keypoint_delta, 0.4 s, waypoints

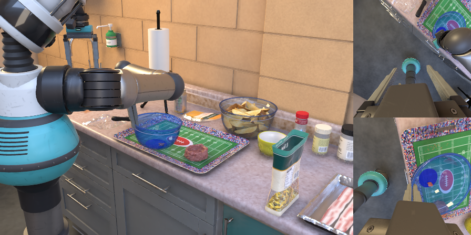R -166 531 1247, 12 99 7, 84 -14 52, 3. L -323 275 1162, 0 100 0, 100 0 4, 80. Camera 650, 0 37 93, 100 0 0

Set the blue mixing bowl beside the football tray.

R503517501495501500487503495 L500500500
